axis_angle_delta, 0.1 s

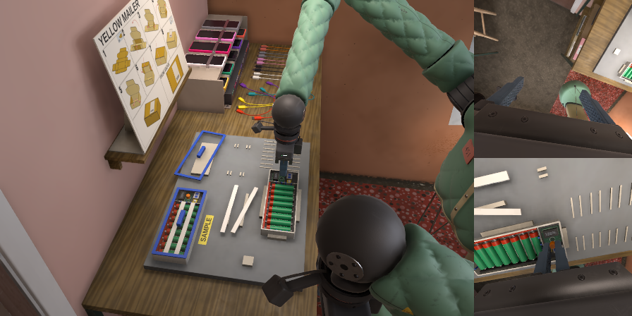R 651 -52 68, 0 0 -100, -13 -99 0, 10. L 630 536 325, 0 0 -100, 0 -100 0, 110. Camera 741 786 865, 4 -74 -67, -100 -4 -2

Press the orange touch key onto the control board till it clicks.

right position: 0.0 0.0 -0.3; gripper: 0.7
left rotation: -0.95 0.31 0.09 0.1
